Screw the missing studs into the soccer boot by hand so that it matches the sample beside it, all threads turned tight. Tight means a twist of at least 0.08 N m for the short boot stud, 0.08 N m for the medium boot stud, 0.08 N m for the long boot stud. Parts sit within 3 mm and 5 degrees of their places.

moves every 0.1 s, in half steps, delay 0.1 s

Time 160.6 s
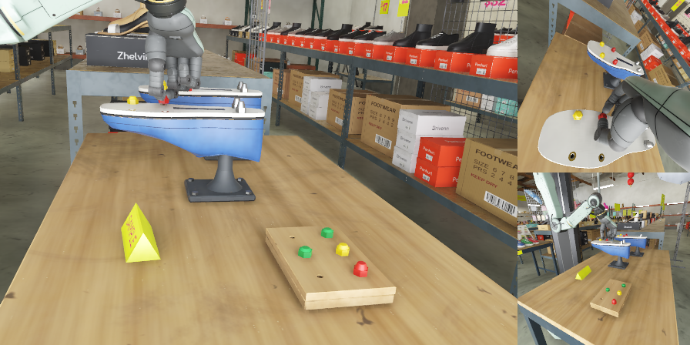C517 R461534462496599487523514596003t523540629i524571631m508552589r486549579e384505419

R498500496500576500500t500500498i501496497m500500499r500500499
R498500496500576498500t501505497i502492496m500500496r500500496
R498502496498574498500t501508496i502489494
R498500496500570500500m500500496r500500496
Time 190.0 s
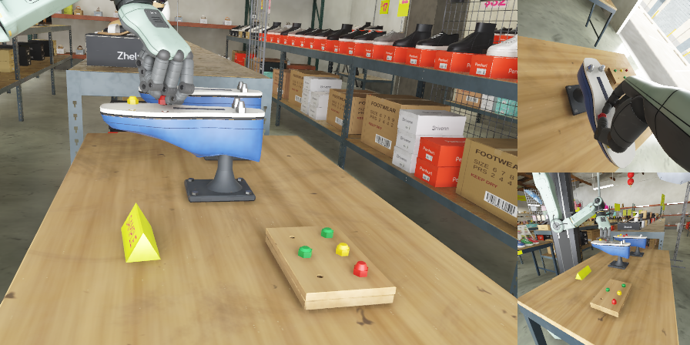C517 R459534461489599508581513443002t523541628i524571632m508554576r487552567e375506422

R502498500500422500500t500498500
R502500500502422500500t500498500i500501500
R502500502502426500500t500496500i499503499
R502502502500428500500t500498500i499504499
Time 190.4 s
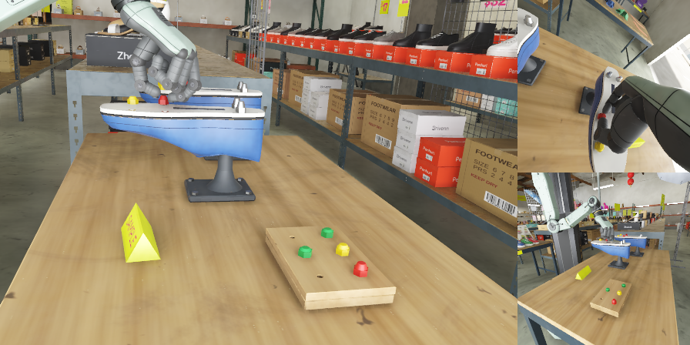C517 R459533461486599501599514493005t523540628i524573631m508554576r487551568e370507417

R502500502500430500500m500499502r500500501
R502500502502430500500i500501500m500499507r500498506
R502500502502428500500t499500500r500499506
R502500502500428500500m500500507r500499507
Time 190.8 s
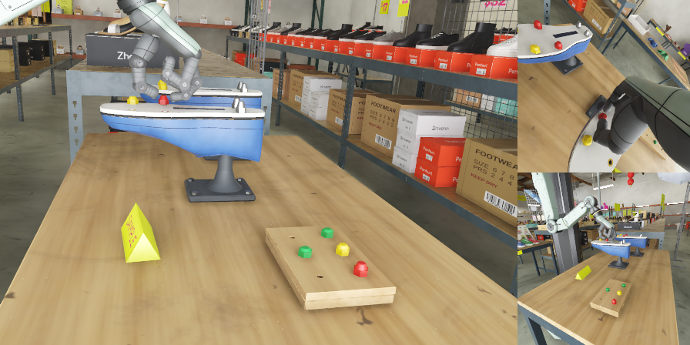C517 R460533461487599493588514546008t523537628i523576631m508553579r487550570e370507416

R502500502500426500500m499500507r500499506
R500498502502422500500
R500500502500418502500
R500500502500422502500r500500501
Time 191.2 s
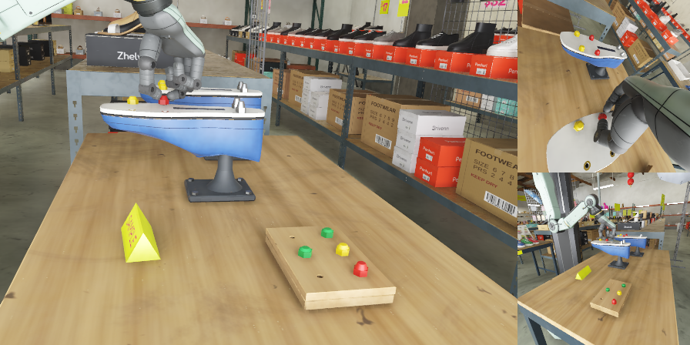C517 R460533462494599488548514587008t522537628i524576631m508552588r487548579e378506418

R500498502500452502500m500500501
R500500500500484500500
hold
hold
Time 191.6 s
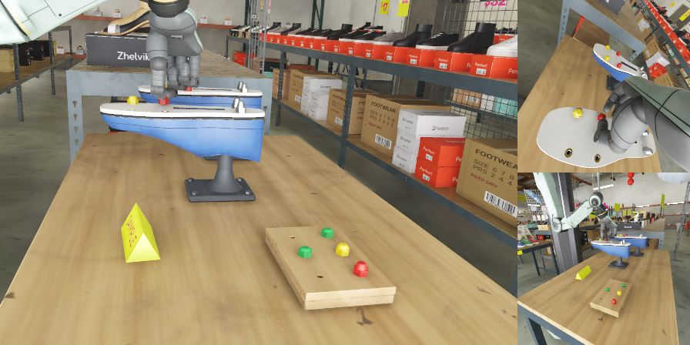C517 R461533462499599486512514598008t522537628i524576631m508552589r487548580e386505419

R500502498500502502500i500498500
R502504498500504502500t500504500i501495500
hold
R500502500500508500500i501495500
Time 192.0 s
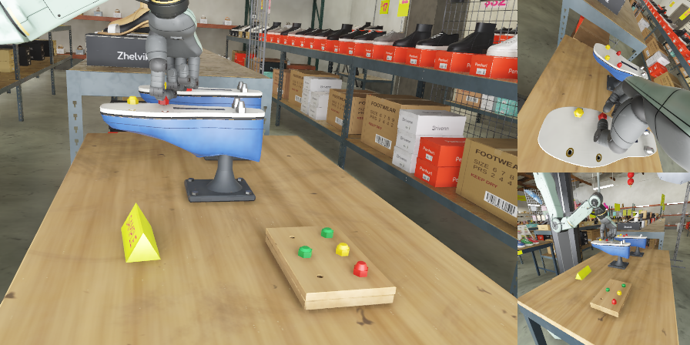C517 R461534462498599486514514598006t522538628i524574631m508552589r487548580e386505419

R498500500500538500500t500502500i500498500
R498500498500570500500t500497500i500499499
R498500496500580500500t500502498i500496497m500500499r500500499
R498500496498580498500t501506497i501492496m500500496r500500496
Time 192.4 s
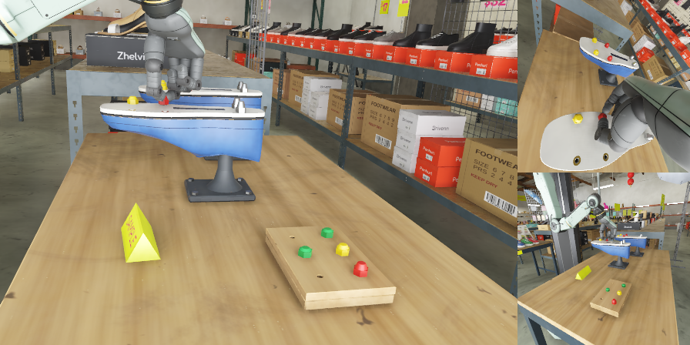C517 R461534462493599487541514590003t522540629i524572631m508552590r487548580e380506418

R500500496498576498500t501509496i502489495
R498500494500574498500m500500496r500500496
R498500496500572500500t501510496i502489495m500500496r500500497
R498502496500570500500r500500497
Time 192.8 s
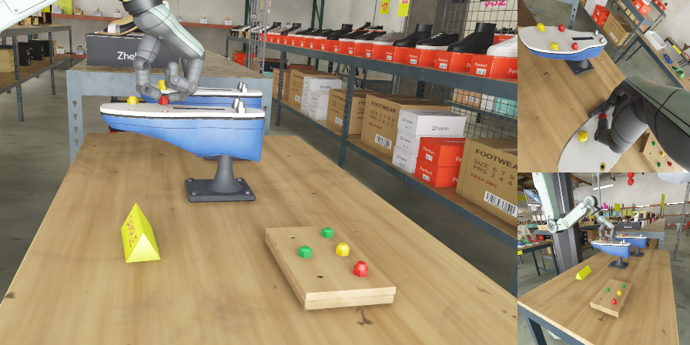C517 R460534461488599493584514552003t523540628i525572631m508552585r487548575e371507416

R496502496498570500500m501500496r500501497
R496502496498570500500m501500496r500501497
R496502498498572500500
R496502498498574500500m500500497r500501497
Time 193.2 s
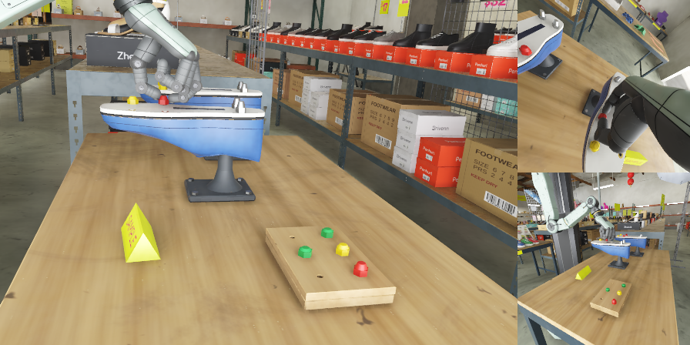C517 R460534461486599500599514501003t523540629i524572631m508552580r487549571e370507417

R494502498500576500500
R494502498500574500500t500510495m500501498r500501498
R496502498498546502500
Rm500501498r500501499
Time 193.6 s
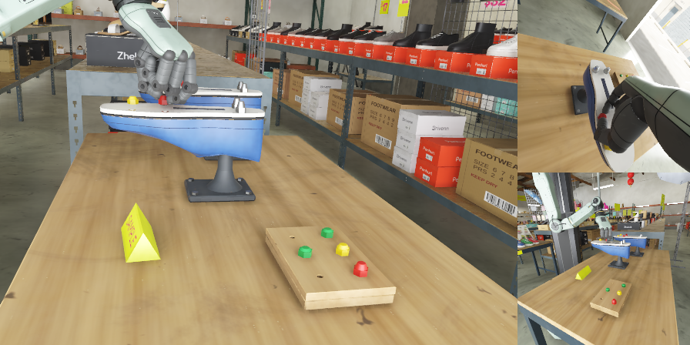C517 R459534461489599508583514447003t523540629i524572631m508553577r487550569e375506421

hold
hold
R498498500500498500500t500505498i501494498
R498496500500492500500t499500500i500499500m500500501
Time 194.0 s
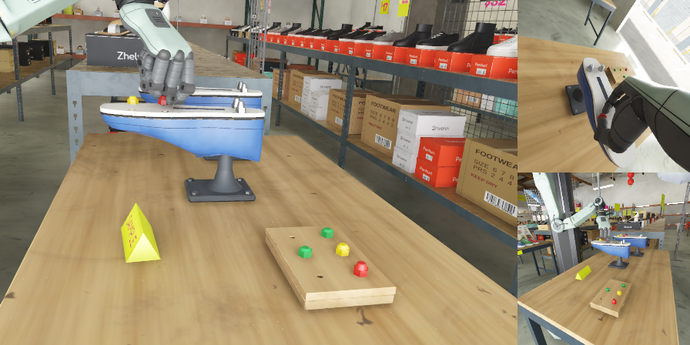C517 R459534461489599508580514441003t523540629i524572631m508554575r487551568e376506422

R500496500500464500500t500499500i500501500
R500498500502436500500t500498500
R500498500502426500500t501497500i500502500
R502498500500426500500t500497500i499503500m500499503r500499503
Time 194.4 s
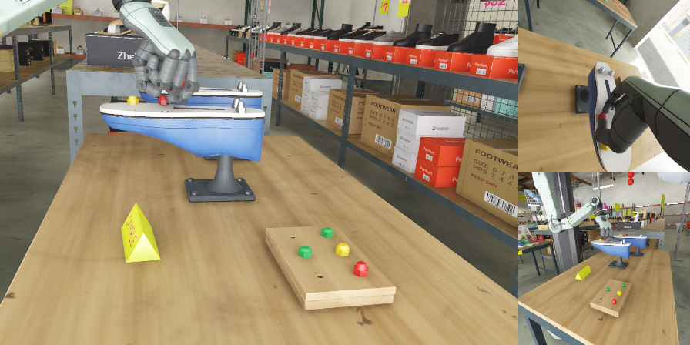C517 R459533461486599504594514470005t523539629i524572631m508554576r487551568e373507419

R504500502500430500500i500503499m500499505r500498505
R504502502502432500500t499499500i499502499m500499508r500498507
R502500502502432500500m500500507r500499507
R502498500502432498500m499500507r500499506
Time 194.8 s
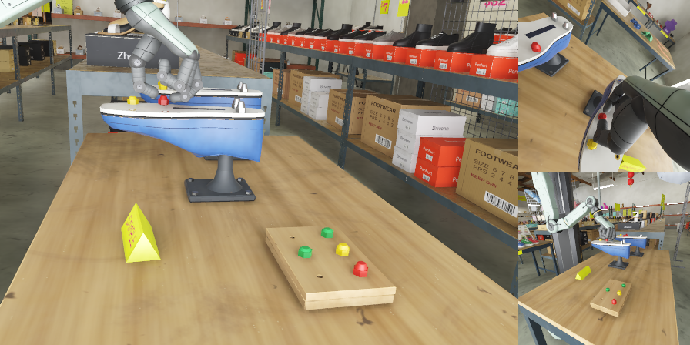C517 R460534461486599496596515523008t523537628i524576631m508552583r487549574e370507416

R502498502502434500500
R502500502502432500500r500500502
R502500502502430500500m500500502
R500500502500428500500r500500501
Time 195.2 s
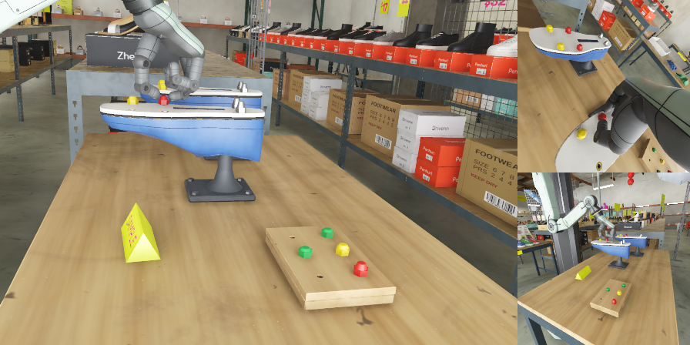C517 R460533461490599490571514569008t522537628i523576631m508552588r487548579e373507417

R500500502500424500500
R500500502500420502500
R500500502500418502500
R500500504500422500500
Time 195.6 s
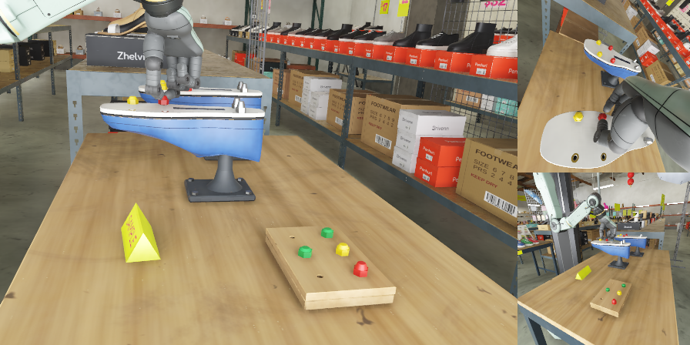C517 R460533462497599486520514597008t522537628i523576631m508552590r487548579e383506419

R500500502500450500500
hold
R498498498500498502500
hold
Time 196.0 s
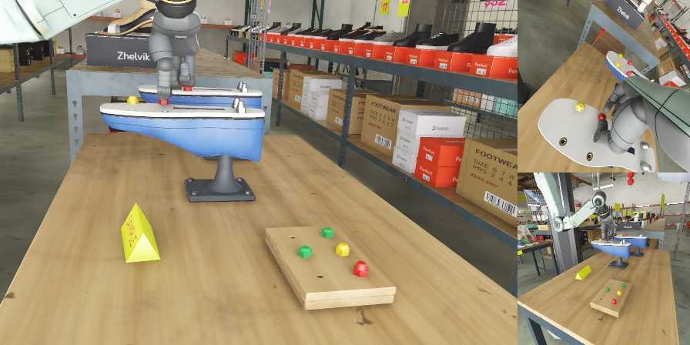C517 R461533462502599486490514598008t522537628i523576631m508552590r487548579e390504420

R500500500
Rt500501500i500498500
R500504502500502500500t500504500i501495500
R500506502
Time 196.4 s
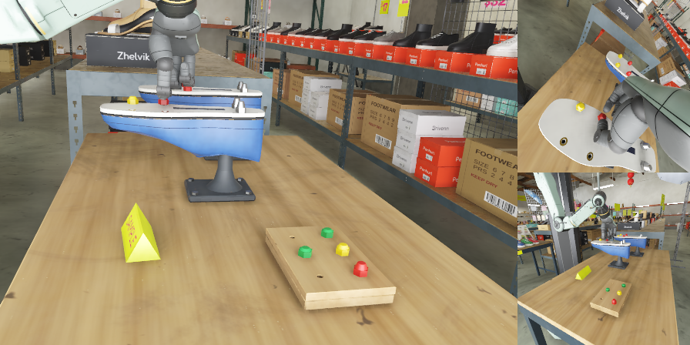C517 R461533462501599486490514599007t522537628i524575631m508552590r487548579e391504420

R500506500500502500500i501495500
R500502500500510500500i500495500
R500500498498540500500t500498500i500499500
R502502496498570500500t500502498i500496497m500500498r500500499
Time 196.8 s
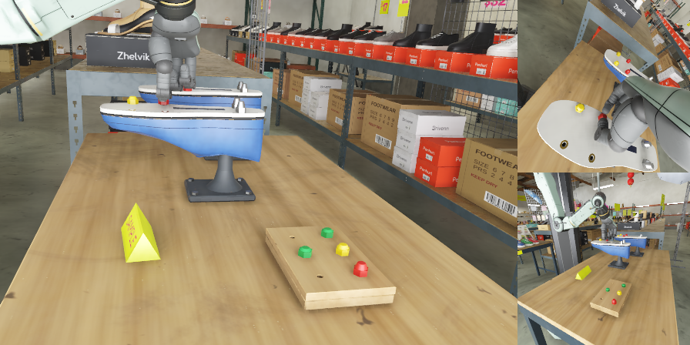C517 R461534462500599486498514599003t522540629i524570632m508552590r487548579e390504420

R500502494500580498500t501506496i502493495m500500496r500500496
R500500494500580498500t501509496i502490495
R498500496500578500500m500500496r500500496
R498500496500576500500t501510496i502489495m500500496r500500497
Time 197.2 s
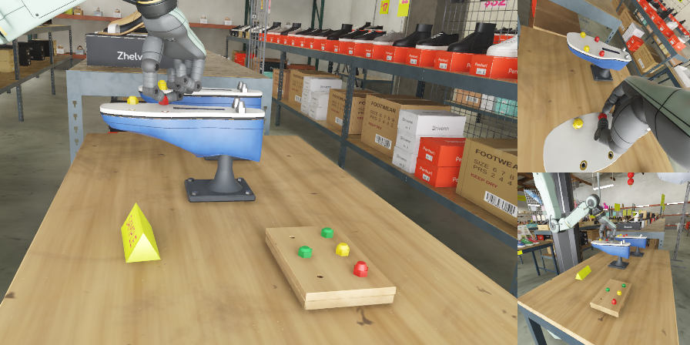C517 R461534462492599488554515583003t523540628i525571631m508552586r487548576e379506418

R496500496500572498500m500500496r500500497
R496500496498568498500m500500496r500501497
R496500498498568500500m500500496r500501497
R496500498500568500500
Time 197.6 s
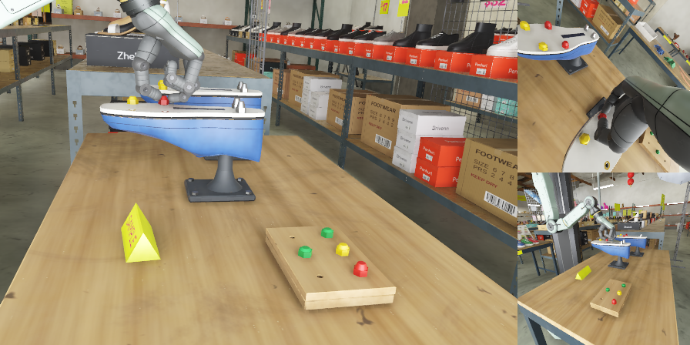C517 R460534461487599494590515542003t523540629i525571631m508552581r487549572e371507416

R496500498500566500500m500500497r500501497
R496500500498568500500
R494502500498570500500m500501498r500501498
R494502500500572500500
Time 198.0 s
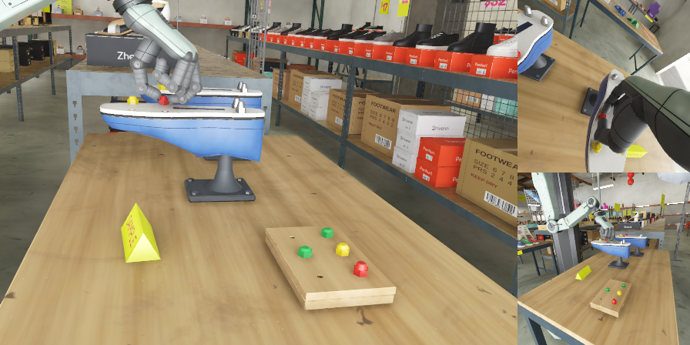C517 R460534461486599501599514491003t523540629i525571631m508552577r487550569e370507417

R496502500500574500500m500501499r500501499
R496500502498570500500
R496500502498544500500
hold
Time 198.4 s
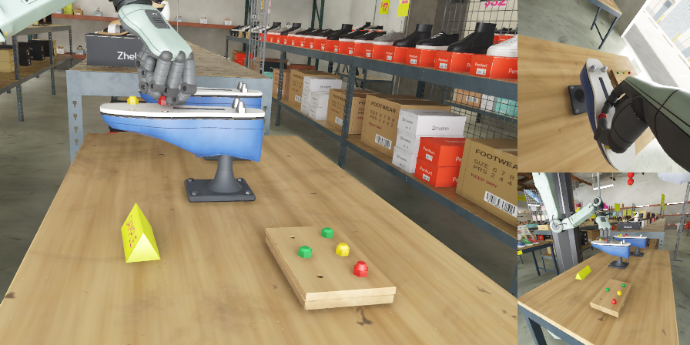C517 R459534461489599508581513443003t523540629i525571631m508554576r487551567e375506421

R498500502500502502500
hold
Rt501507497i501491496
R500498502t500502499i500497499
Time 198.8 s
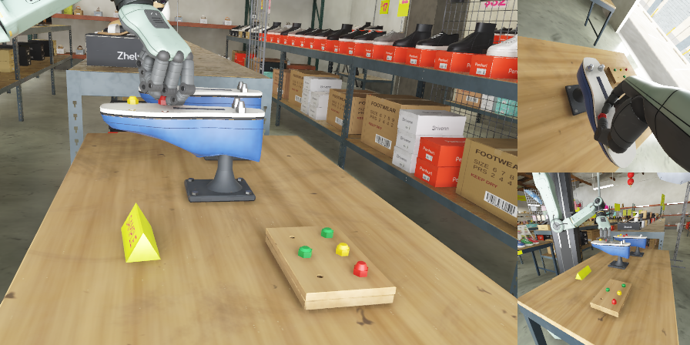C517 R459534461489599508580514441003t523540629i525571631m508554576r487551567e376506422

R500496502500492500500t500499500i500501500
R500496502500464500500
R502498502500436502500t500498500i500501500
R502500500500426500500t500498500i500502500
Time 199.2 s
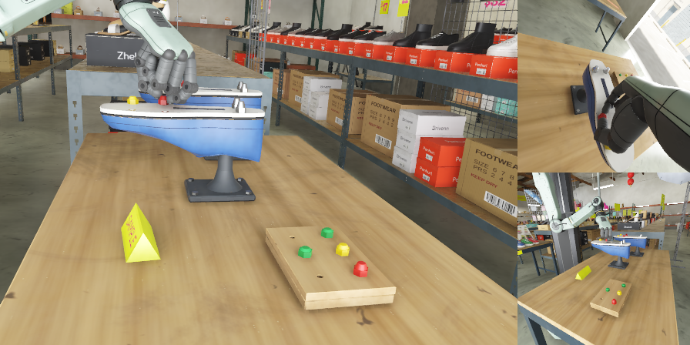C517 R459534461487599506589514457004t523540629i525572632m508554576r487551567e375507421

R502500500500426500500t500496500i500503500
R502500500502426500500t500498500i500504499m500499503r500499503
R502500500502428500500i499503499m500499506r500498505
R502498502502430500500i499501499m500499508r500498507
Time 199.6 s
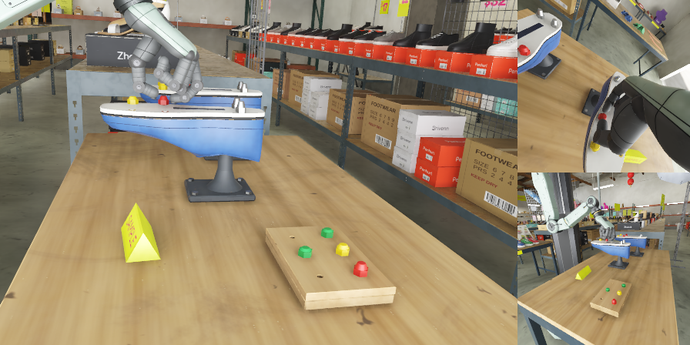C517 R460534461485599498598515513009t523537628i525576631m508553578r487551569e370507417

R502498502502430500500m500500507r500499507
R502500502500428500500t499500500m500500507r500499506
R502500502500428500500r500499504
R500500502502428500500m500500503
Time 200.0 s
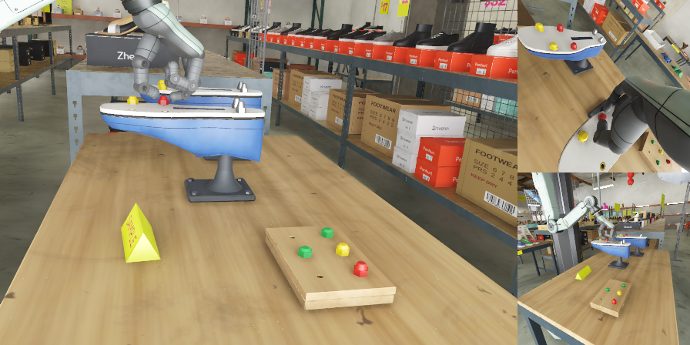C517 R460533461489599490577515562009t522537629i524576630m508552587r487549578e372507417

R500500502502424500500r500500501
R500502502500420500500m500500501
R500500502500418502500r500500501
R500500502500418502500
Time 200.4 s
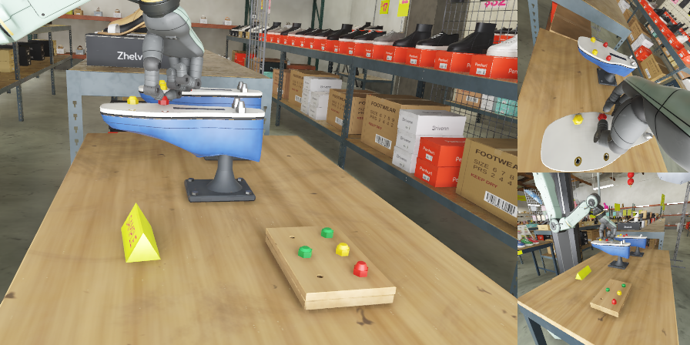C517 R460534462497599486528514595009t522537629i524576630m508552589r487548579e381506418

R500500502500444502500
hold
R498498500500496500500
hold
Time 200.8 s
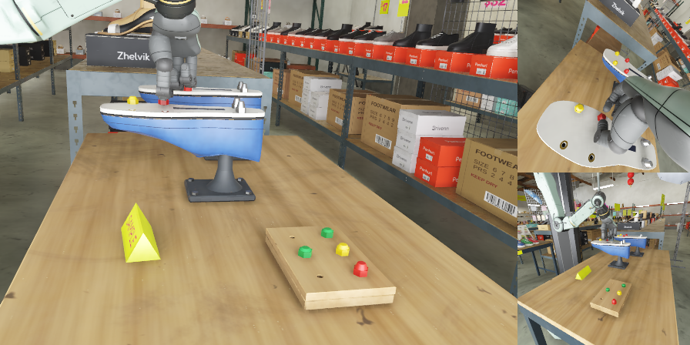C517 R461534462500599486495514599009t522537629i524576630m508552589r487548580e390504420

hold
R502504498498502500500
R502506498498504500500t500504500i500496500
R500504500i500495500
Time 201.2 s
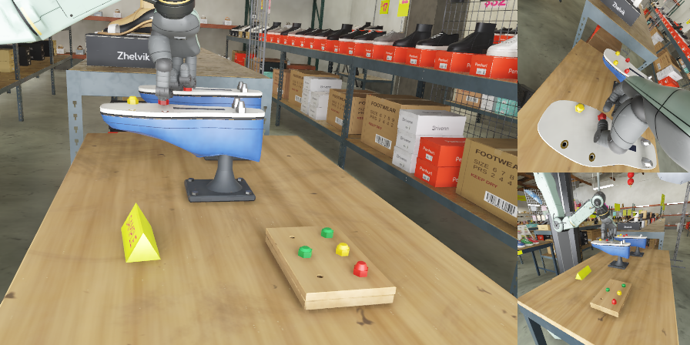C517 R461534462501599485496515599008t522537629i524576630m508552589r487548580e389504420

R498502500500508500500i500495500
R500500498500540500500t500502500i500495500
R502500498500570500500i500499500
R500500496500580500500t501500499i501497498m500500499r500500499
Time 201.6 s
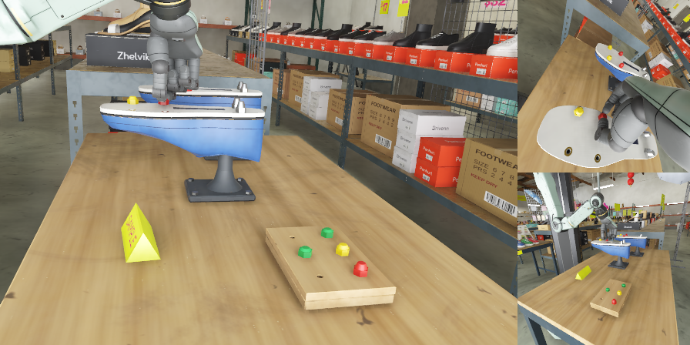C517 R461534462497599486517515597002t522540629i524571631m508552589r487548580e387505419

R500500496500582498500t501504497i501494496m500500497r500500497
R500500496500578498500t502508495i502490494m500500496r500500496
R498500496500574498500t501508496i502490495m500500496r500500496
R498500496498572498500t501509496i502489495m500500496r500500496
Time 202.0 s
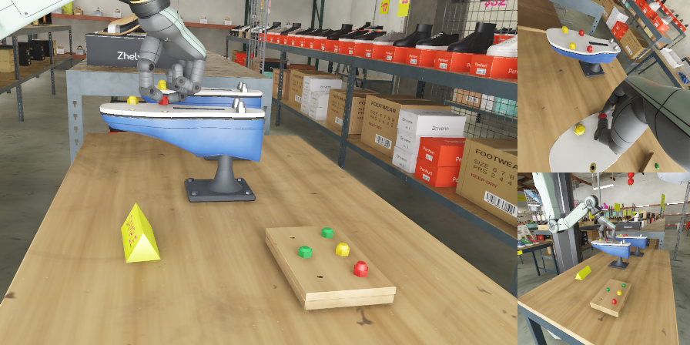C517 R461534461489599490570515570003t523540628i524571630m508552586r487548576e375507417

R496500498498572498500m500500496r500500497
R496500498500570498500m500500496r500500497
R496500498500570500500m500500496r500501497
R496500498498572500500
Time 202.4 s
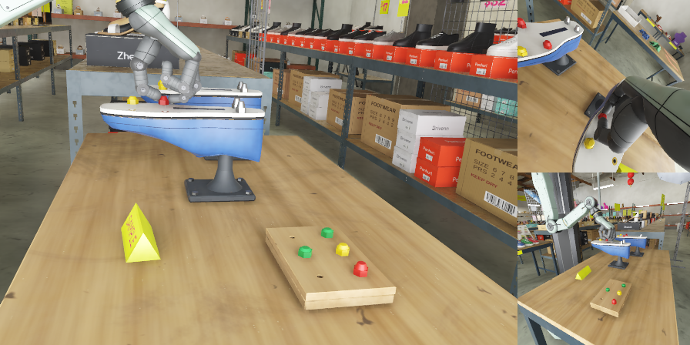C517 R460534461486599497596514522003t523540628i524571631m508552581r487548572e369507416

R496500500498572500500t499509496m500500497r500501497
R496500500500572500500
R496500500500574500500m500501498r500501498
R496500500500574500500
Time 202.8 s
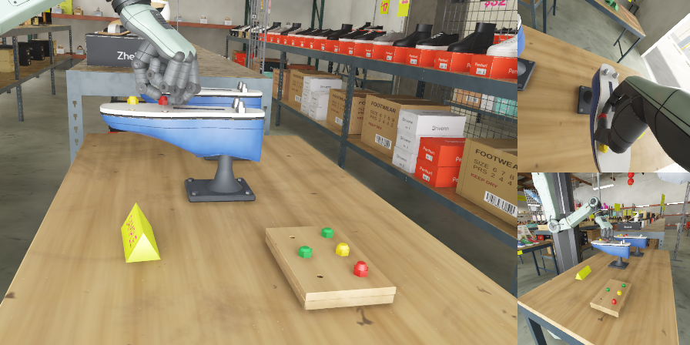C517 R460534461487599505594514467003t523540628i524571631m508553577r487549569e371507418

R496500500498550500500m500501498r500502499
R498500500498518502500
hold
hold
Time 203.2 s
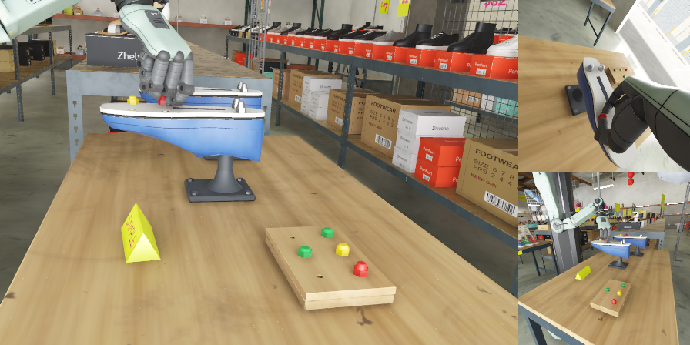C517 R459534461489599508580514441003t523540628i524571631m508554575r487551568e376506422

R500498500t500506498i501493497
R500494500500492500500t500501500i500499500
R500494500502462500500t500499500i500501500
R502496502502434500500
R502500500500424500500t500498500i500502500
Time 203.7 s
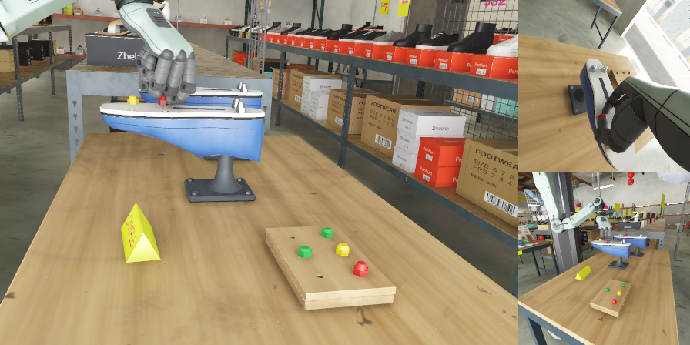C517 R459534461487599506586514452003t523540629i524571631m508554575r487552568e375507421

R502500500500424500500t500497500i500504500m500499504r500499503
R502500502502426500500m500498508r500498507
R502500502502428500500i500502499m500498509r500497508
R502500502502430500500m500500507r500498507
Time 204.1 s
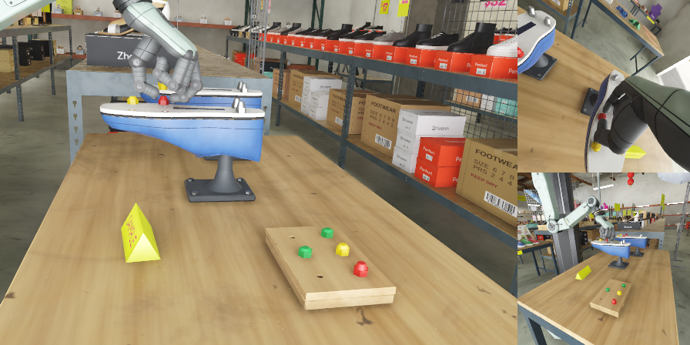C517 R460534461485599498599515507007t523537629i524575631m508552579r487550571e370507417

R502500502502430500500m500501506r500499505
R502500502500428500500
R502498502500428500500m500500503r500500502
R502500502502426500500
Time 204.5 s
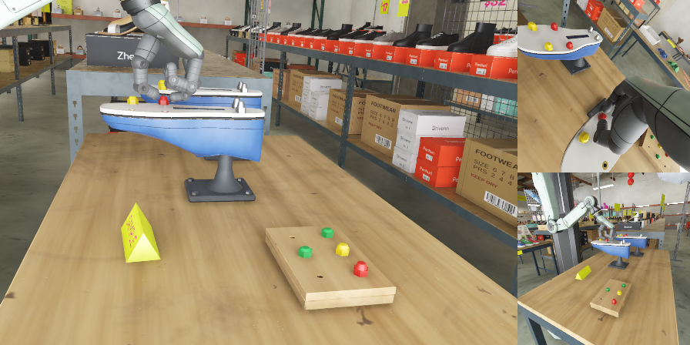C517 R460534461488599491580515558008t523537629i524575630m508552588r487548579e372507417

R500500502502424500500m500500501
R498500502500420502500
R500500502500416502500
R500500502500424502500
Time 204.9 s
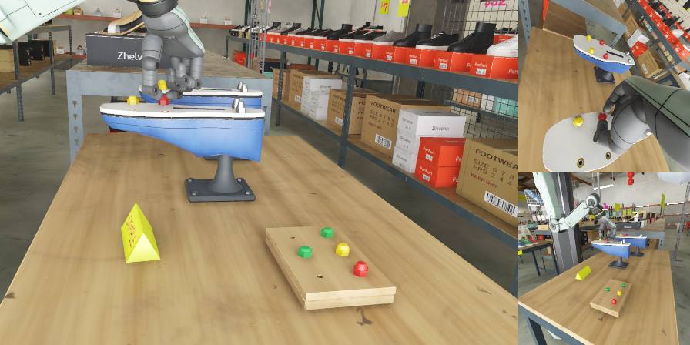C517 R460534462495599486534514593008t523537629i524575630m508552590r487548580e381506418

R500500500500458502500
R500500500500488500500
hold
hold
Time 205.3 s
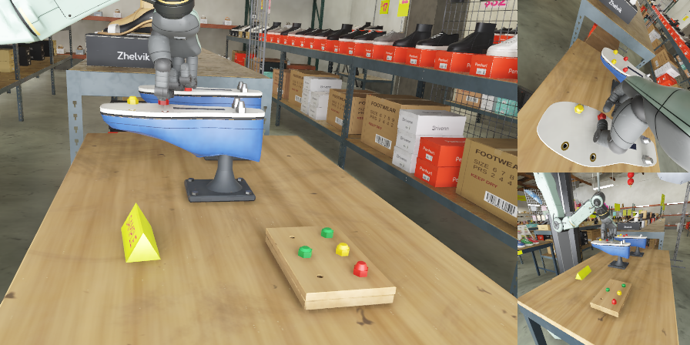C517 R461534462500599486499514599008t523537629i524575630m508552590r487548580e389504420

R500502500t500502500i500498500
R500504500500502502500t499505500i500495500
R500504500500504502500
R500500500500510500500t500503500i501495500
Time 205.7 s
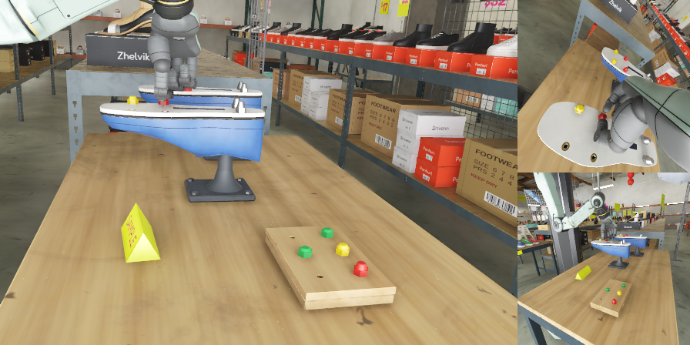C517 R461534462500599486499514599005t522539629i524573631m508552590r487548580e389504420

R500500498500540498500t500497500i500499500
R500500496500572500500t501501498i501496498m500500499r500500499
R498500496500582500500t501506496i501493496m500500496r500500497
R500500496498578498500t501509496i502490495r500500496
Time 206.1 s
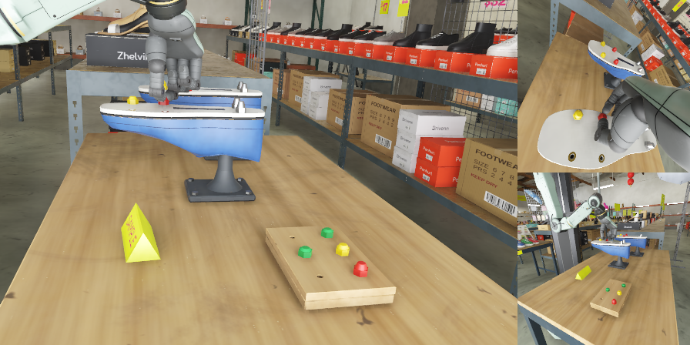C517 R461534462495599487529514595003t522539628i524571631m508552589r487548579e383506419

R498500496498576498500m500500496r500500496
R498500496500576498500t501510496i502489495m500500496r500500497
R498500496500574500500i502489494m500500496r500500497
R496500496500572500500m500500496r500500497
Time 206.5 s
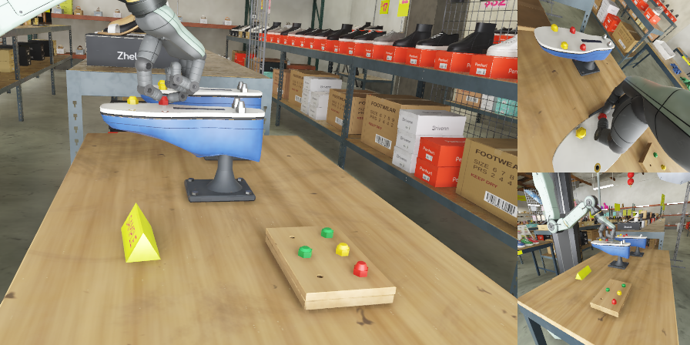C517 R460534461489599491577514562003t522540628i525571631m508552584r487548575e372507417

R496502498500570498500m500500496r500501497
R496502498498570500500m500500496r500501497
R496500498498570500500
R496502498498572500500i501488494m500501497r500501497
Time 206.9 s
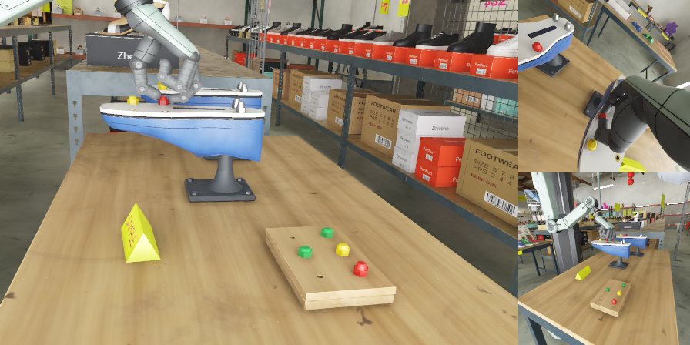C517 R460534461486599498598514512003t523540628i525572631m508552579r487549571e369507416

R496502500500576500500
R494502500500578500500
R496500500498568500500r499502499
R496500500498538502500
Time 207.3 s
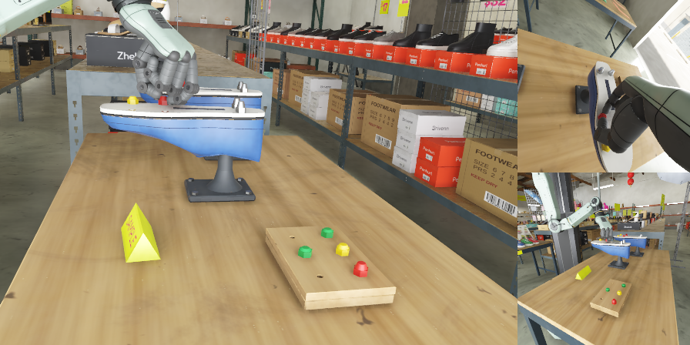C517 R459534461488599506589514456003t523540628i524571631m508553576r487550568e373507420

hold
R498500500500500500500
hold
hold
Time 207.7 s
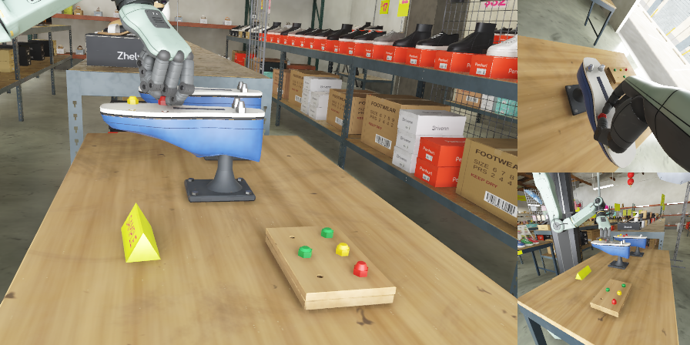C517 R459534461489599508580513441003t524540629i524571631m508553576r486552567e376506422

R498498500t499506497i501492496
R498496500500492502500t500501499i501498499
R500496500500464502500t500499500i500501500
R502496500502434500500
